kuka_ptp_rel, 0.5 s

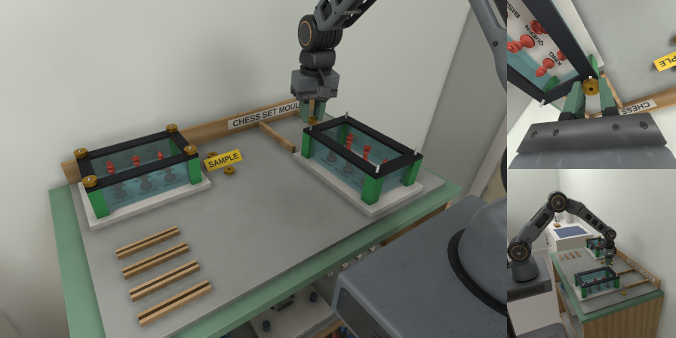R joints 8 38 95 1 48 -169, 548 -64 144, 0 1 -100, 34 94 1, 25. Torso joints 523. Base. Camera 11 418 495, 70 -41 -58, -52 -85 -1

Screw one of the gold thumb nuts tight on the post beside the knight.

PTP_REL {A1 -0.01, A2 0.60, A3 0.26, A4 0.01, A5 -0.88, A6 -0.01}
GRIP(0.6)
